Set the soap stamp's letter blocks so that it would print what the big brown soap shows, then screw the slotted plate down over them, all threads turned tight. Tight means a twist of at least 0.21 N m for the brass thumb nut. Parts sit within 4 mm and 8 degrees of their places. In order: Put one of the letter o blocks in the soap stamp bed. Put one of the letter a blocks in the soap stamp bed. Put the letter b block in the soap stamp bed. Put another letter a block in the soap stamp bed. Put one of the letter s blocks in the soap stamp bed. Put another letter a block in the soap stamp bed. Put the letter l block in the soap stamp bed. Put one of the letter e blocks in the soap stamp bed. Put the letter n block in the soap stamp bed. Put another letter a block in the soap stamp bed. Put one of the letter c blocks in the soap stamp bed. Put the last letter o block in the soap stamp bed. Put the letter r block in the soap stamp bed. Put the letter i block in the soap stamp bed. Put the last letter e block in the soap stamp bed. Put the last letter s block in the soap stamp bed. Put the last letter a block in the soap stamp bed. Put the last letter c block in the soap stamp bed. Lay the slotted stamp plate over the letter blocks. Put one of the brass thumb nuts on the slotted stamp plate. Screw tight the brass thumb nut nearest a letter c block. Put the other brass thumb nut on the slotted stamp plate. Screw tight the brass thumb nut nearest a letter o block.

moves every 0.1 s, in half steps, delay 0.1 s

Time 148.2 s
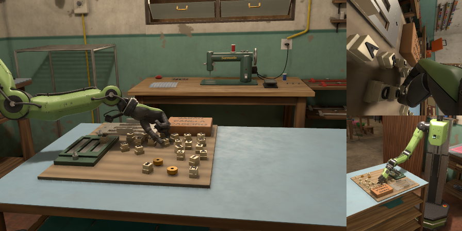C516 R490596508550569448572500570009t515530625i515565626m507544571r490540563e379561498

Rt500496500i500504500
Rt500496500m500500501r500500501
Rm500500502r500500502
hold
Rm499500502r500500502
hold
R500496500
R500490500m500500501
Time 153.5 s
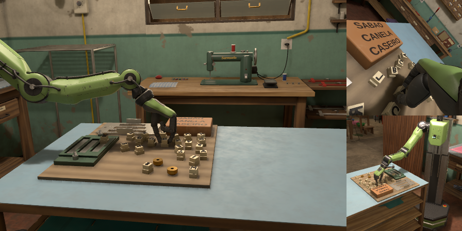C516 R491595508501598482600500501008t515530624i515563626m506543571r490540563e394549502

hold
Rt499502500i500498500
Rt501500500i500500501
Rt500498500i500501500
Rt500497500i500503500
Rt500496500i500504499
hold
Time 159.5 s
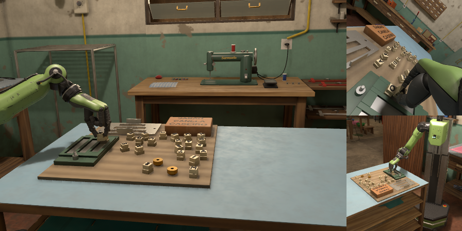C516 R440588504512599491598487486008t516530624i516562626m506543571r490540563e350564471

R500514500504500498500
R496508502
R494504502
R498502506496500506500
R504506506493500512500
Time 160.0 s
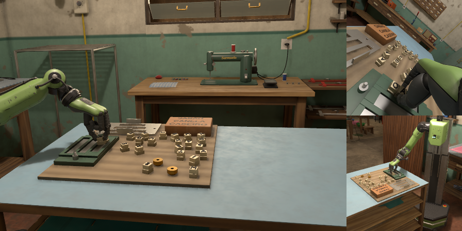C516 R439590504512599492598487486008t516530624i516562626m506543571r490540563e349565472

R508506506491500516500
R508504504491500516500
R504500502494500510500
R500500500498500504500
R500500500
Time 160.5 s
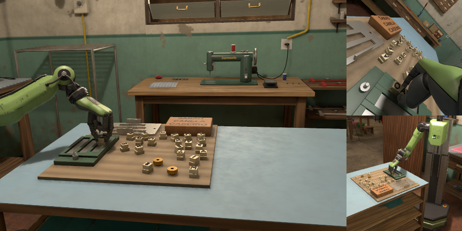C516 R440592504501599486599497487008t516530624i516562626m506543571r490540563e354566478

hold
Rt500502500
Rt500501500i500499500
Rt500499500i500501500
Rt500498500i500502500
Rt500497500i500503500
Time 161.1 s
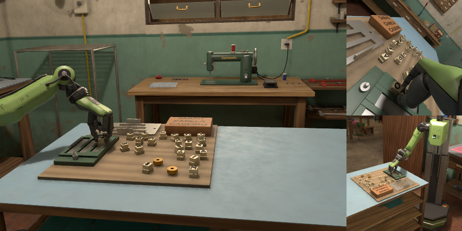C516 R440591505501599487599497487010t515529624i516563626m506543571r490540563e354566478

Rt500498500
Rt500499500i499503500m500500501r500500501
Rm500500502r500500502
Ri500501500m500500502
Rm500500502r500500502
Rm500500502
R500494500
R498486500
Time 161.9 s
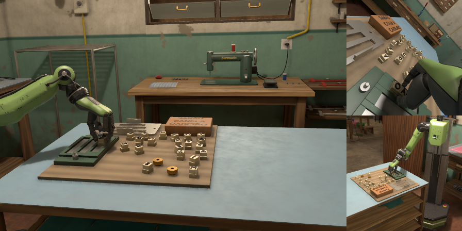C516 R440591505501599486599497487013t515527624i516567626m507543574r490540566e354566478

R500478500498500500500
R500474500498500500500
R500480502
hold
R500500500500500500500
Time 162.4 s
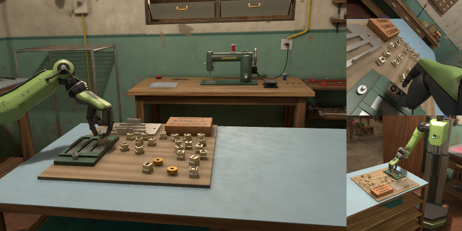C516 R440586505501599485599497486013t515527624i516567626m507543574r490540566e356566478

hold
R500498500
R500490500e500490500
R500474500e500474500
R500458500e500460500
R498452500e500454500
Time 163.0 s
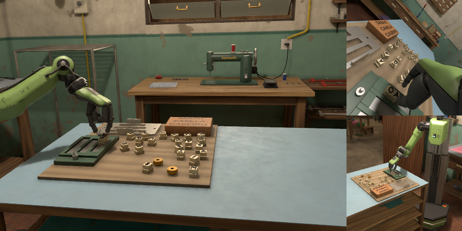C516 R440581505501599485599497486013t515527624i516567626m507543574r490540566e357561478

R500454500e500454498
R500466500e498462498
R500482500e498478500
hold
hold
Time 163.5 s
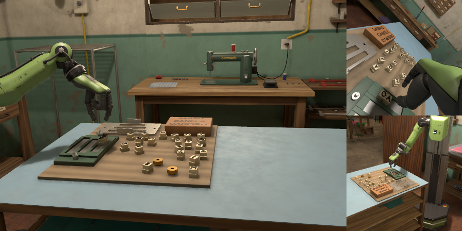C516 R440574505501599485599497486013t515527624i516567626m507543574r490540566e356553478

R517504519496486500500
R536506538492470500500
R553510560488456501500
R564514573484450501500
R574516585484446499500
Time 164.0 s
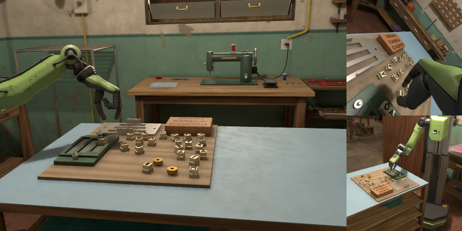C516 R450576515506597478599498515013t515527624i516567626m507543574r490540566e362555491

R578516588482446495500
R578516590482446493500
R578518590484450493500
R578518590484454491500
R576516586485458489500
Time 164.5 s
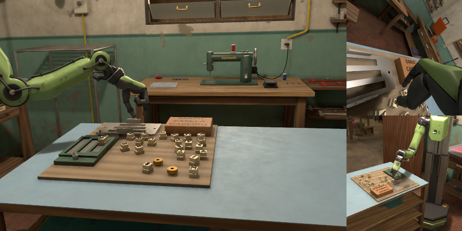C516 R472581538523592469581500559013t515527624i516567626m507543574r490540566e376551513

R568514579487466489500
R559514569490472490500
R547512556492478492500
R534508540494484492500
R517504523
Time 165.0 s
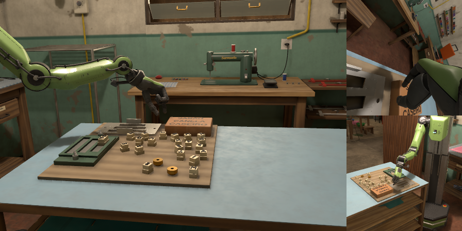C516 R487584555538587468564501577013t515527624i516567626m507543574r490540566e387542526

hold
hold
hold
B502500495
B508500481
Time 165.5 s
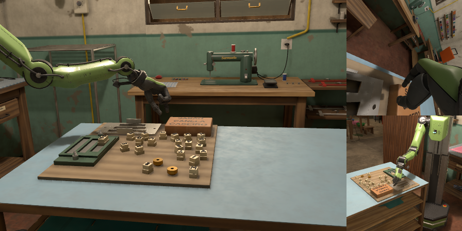C516 R488584555539587468564500577013t515527624i516567626m507543574r490540566e388541526

R502500498 B515499462
B521499448
R504504496 B523499444
B522499448
B516499461
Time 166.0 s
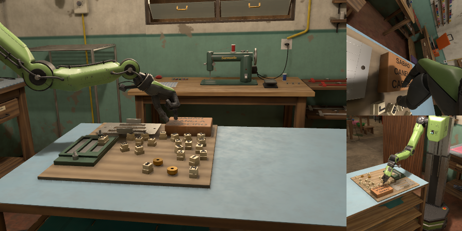C516 R498584525532587462576500564013t515527624i516567626m507543574r490540566e393541514

B508500481
R496496504
R498496504
R500498502
hold
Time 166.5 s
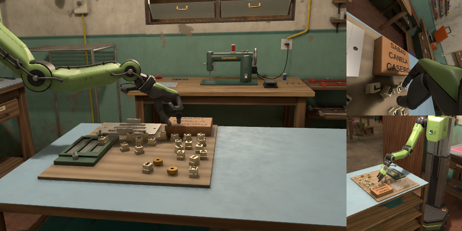C516 R498584520531587461578500562013t515527624i516567626m507543574r490540566e394541512

hold
hold
hold
R500502496t500499500i500501499
R500506494500502500500
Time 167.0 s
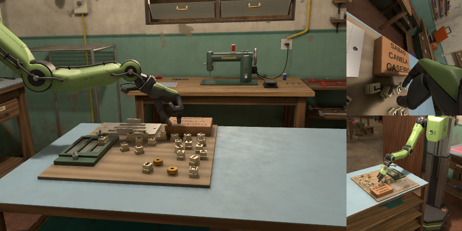C516 R498584520531586461578500562013t515527624i516567626m507543574r490540566e394541512

R500506494
hold
hold
hold
R504518502517518511500
R508538504531536521500
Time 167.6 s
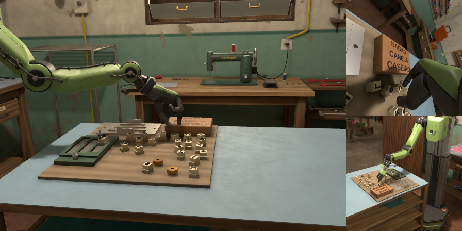C516 R498585519530587461580500560015t515526624i516568625m507543574r490540566e395540512

R508544504527532517500
R504542502514518509500
R500524502506508502500
hold
hold
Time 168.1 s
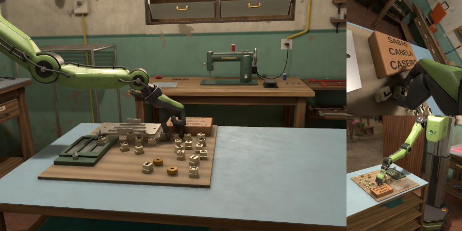C516 R499595520513595472590500543015t515526624i516568625m507543574r490540566e401535512

hold
R500500500
hold
Rt500505500i499497500
hold
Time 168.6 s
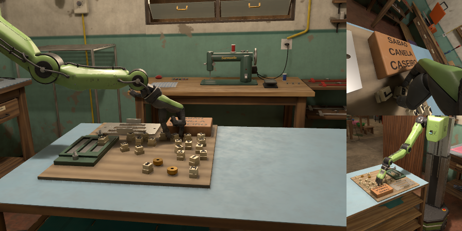C516 R499595520514595472590500543013t515527624i515567625m507543574r490540566e400535512

hold
Rt500504500i500497500
Ri501496500
Rt500499500i500499500
Rt500502499i500499499m500500499r500500499
Rm500500498r500500498
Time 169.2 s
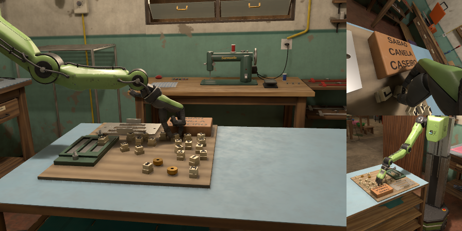C516 R499595520514595472590500543009t515531625i515565625m507543574r490540566e400535512

Rt500504499i500498500m500500497
Rr500500498
Ri500497500
Rt500502500m500500499
hold
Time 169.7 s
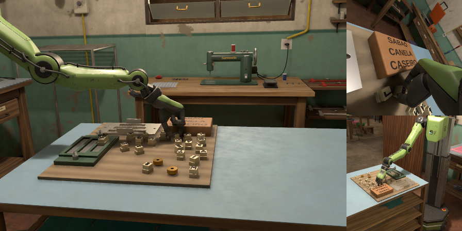C516 R499595520514595472590500543007t515532624i515565625m507543571r490540563e400535512

R500486500
R500460500
R485444489500504500500
R459446470500508502500
R429464447500514502500
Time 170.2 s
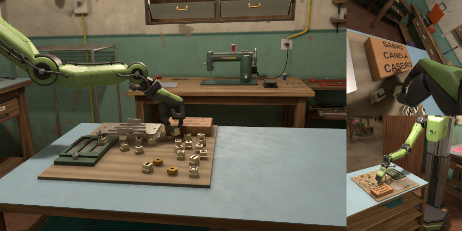C516 R497586518513595472591500542008t515532624i515564625m507544571r490540563e396540510

R411482430500518500500
R400496423500522500500
R396502419500524500500
R396502421500526502500
R400502423500528502500
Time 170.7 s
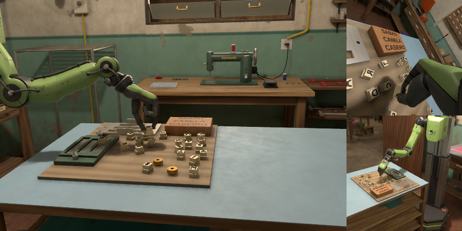C516 R472583500508595470597499524008t515532624i515564625m507544571r490540563e373554495

R417516434500522502500
R446544455500512502500
R473558475
R490554490500498500500
R498536498
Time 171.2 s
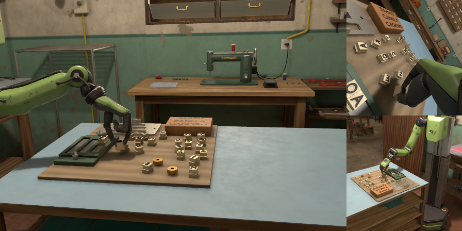C516 R456591488503595470599500512008t515532624i515564625m507544571r490540563e359557485

R500518500
R500504500
hold
hold
R498502502488482499500
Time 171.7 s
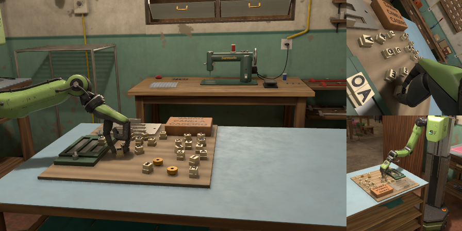C516 R456595488504595470599500513008t515532624i515564625m507544571r490540563e359557486

R496504504476464495500
R494506504472458491500
R494504504471458489500
R494504504469460487500
R494506502471462485500
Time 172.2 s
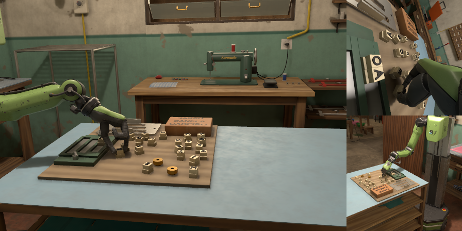C516 R456595488525584452588500547007t515532624i515564625m507544571r490540563e352559485

R494506502471462481500
R494504502473466479500
R496502502483478487500
R498502500494492494500
hold
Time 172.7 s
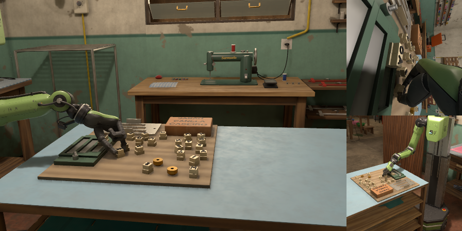C516 R456595488548569446575500566007t515532624i515564625m507544571r490540563e344559484

hold
hold
Rt500501500i500499500
Rt500499500i500501500
Rt500498500i500502500
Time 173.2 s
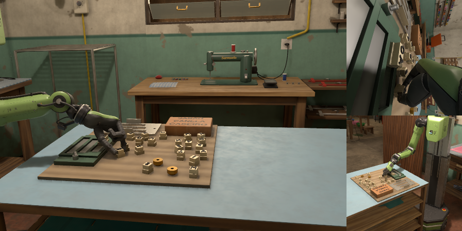C516 R456596488548569446575500566008t515531625i515565626m507544571r490540563e344559484

Rt500496500i500504500
hold
Rt500496500i500501500m500500501r500500501
Rm500500502r500500502
hold
Rm499500502r500500502
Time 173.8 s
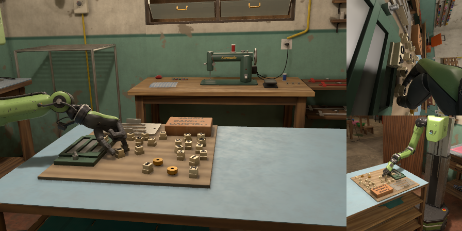C516 R456596488547569446575500566015t515526624i515568626m507543573r490540565e344559484

Rm499500502
R500492500
R500486500502502502500
R504478500512516509500
R506476500525532519500
R510480498539550524500
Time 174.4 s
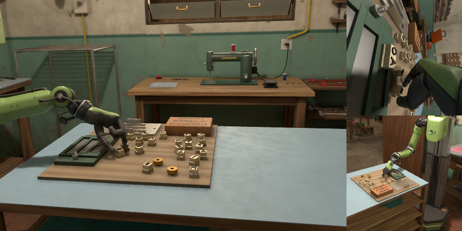C516 R456592488536577448582500557015t515526624i515568626m506543574r490540566e348559484

R510488496547564524500
R510492494551570518500
R508494492549572512500
R504496490548574504500
R502496492548576498500
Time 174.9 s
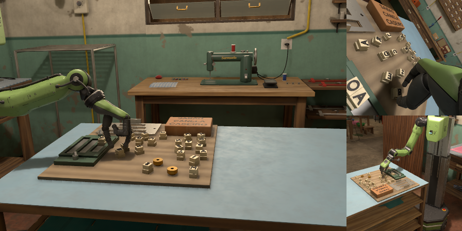C516 R456591487500598478600499497015t515526624i515568626m506543574r490540566e361556485

R500498492548576490500
R498498490547574484500
R494500490547570476500
R492500492545560470500
R494500494529538479500
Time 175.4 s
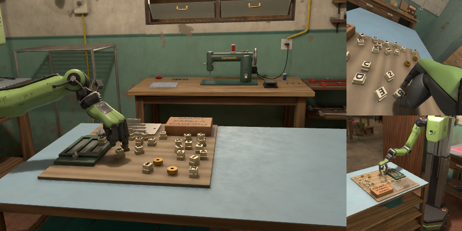C516 R456591487516597519578499437015t515526624i515568626m506543574r490540566e356556480

R498500498512514491500
R502500502502502498500
hold
R500502500
R502516498500498500500
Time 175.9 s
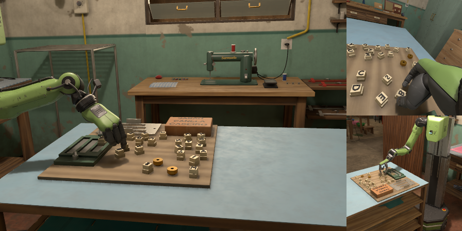C516 R456591487521595523573500432015t515526624i515568626m506543574r490540566e355556479

R504530498
R504524500500498500500
hold
hold
hold
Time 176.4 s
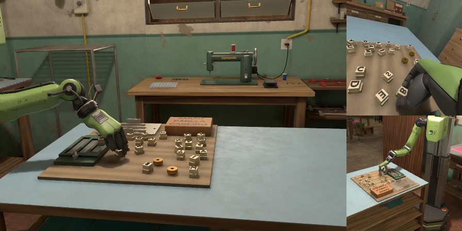C516 R457595487521595523574500433015t515526624i515568626m506543574r490540566e355556480

hold
Rt500505500i500495500
hold
R500500500t500505500i500494500
Rt500505500i500494500
Rt500502499i500497499
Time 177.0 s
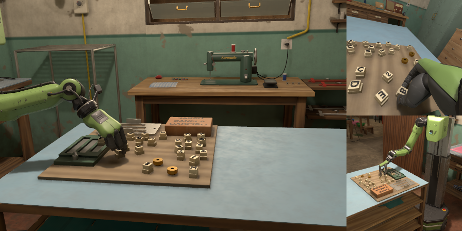C516 R457595487521595523574500433008t515530625i515563626m506543574r490540566e355556480

Rt500503499i500497499m500500499r500500499
Rm500500498r500500498
Rm500500497
Rt501503499r500500498
hold
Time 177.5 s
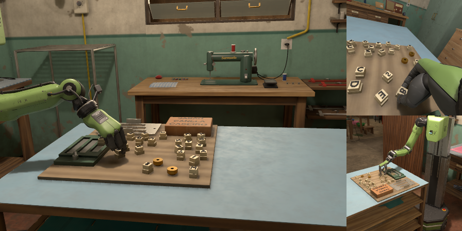C516 R457595487521595523574500433008t515530624i515562626m506544572r490540564e355556480

hold
R502500504486484511500
R504500506473468519500
R506502506469458522500
R504502506471458517500
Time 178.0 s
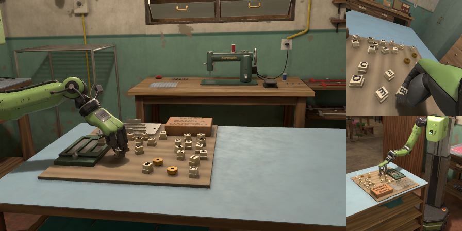C516 R457595487509599513584499445008t515530624i515563626m506544571r490540563e359556482

R502500504482474511500
R500502500494490504500
R500502500
R500500500500500500500
Rt499502500m500500499
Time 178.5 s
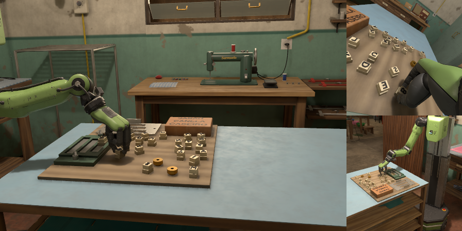C516 R457595487501600503591500459009t515530624i515563626m506544571r490540563e361556483

Rt500501500i500499500
Rt500499500i500501500m500500501
Rt500498500i500502500m500500501
Rt500497500i500504500
Rt500496500i499504500
Rt500498500i499504500r500500501
Ri500502500m500500501r500500502
Rm500500502
Rr500500502
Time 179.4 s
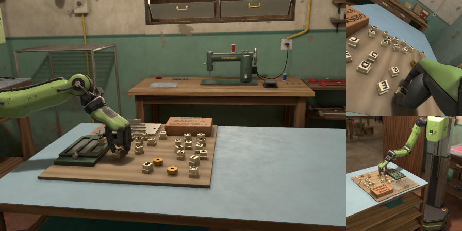C516 R457595487501600503591500459015t515526624i515568626m506544573r490540565e361556483

hold
Rm500500501
hold
R500494500
R500486500500502500500
R500480500506512496500
R498478498516524491500
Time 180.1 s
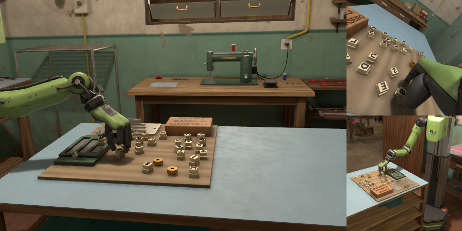C516 R457593487503600505590500456015t515526624i515568626m506544574r490540566e361556483

R496486496525538483500
R494494494531544478500
R494498496523530485500
hold
hold
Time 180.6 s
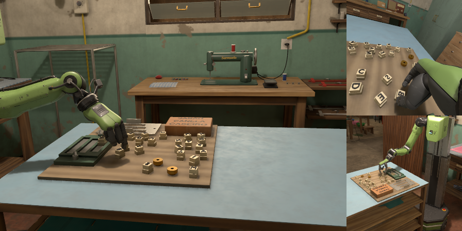C516 R457590487518596521575500434015t515526624i515568626m506544574r490540566e356556480

hold
R502518500500498500500
R500532498500496500500
R500524500
R500508500
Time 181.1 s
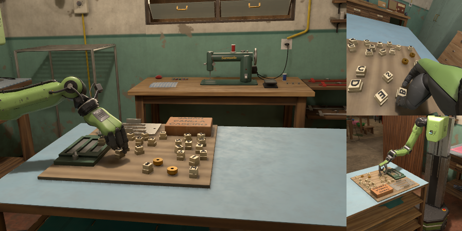C516 R457595487518596521576500435015t515526624i515568626m506544574r490540566e356556480

hold
hold
Rt500504500i500494500
Rt500505500i500493500
Rt499505500i500493499
Rt500504500i501492500
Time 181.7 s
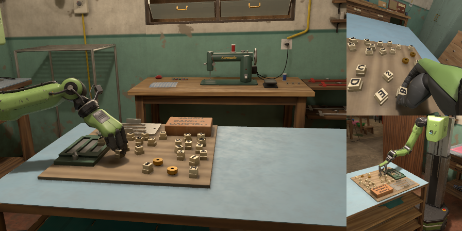C516 R457595487518596521576500435009t515530625i515563626m506544574r490540566e356556480

Rt500502499i501495499
Rt501503499m500500498r500500499
Rm500500497r500500498
Rt500503499r500500497
Rm500500498
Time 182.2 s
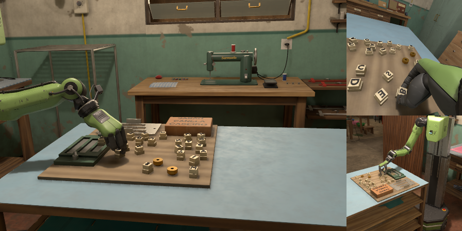C516 R457595486518596521576500435009t515529625i516561626m506544572r490540564e356556480

hold
hold
R502500504486482511500
R506500506471464519500
R506500506467454522500
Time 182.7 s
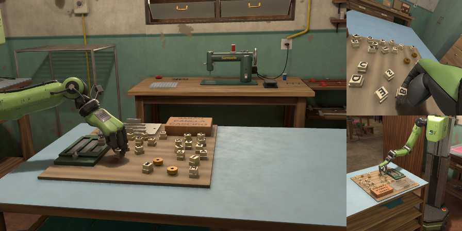C516 R457595487509599513584500446009t515529624i516561626m506544571r490540563e359556482

R504500506467452518500
R500500506469450514500
R500500506468450510500
R498502506468448506500
R498502506468448504500
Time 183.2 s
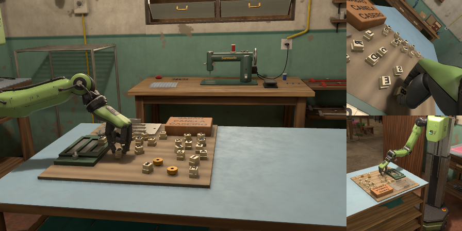C516 R457595487498599484599500488009t515529624i516561626m506544571r490540563e362556485

R496502506468448500500
R496502506468450498500t501503499i500498499r500501500
R494504506468450494500
R494504506465450490500
R494504504465452488500
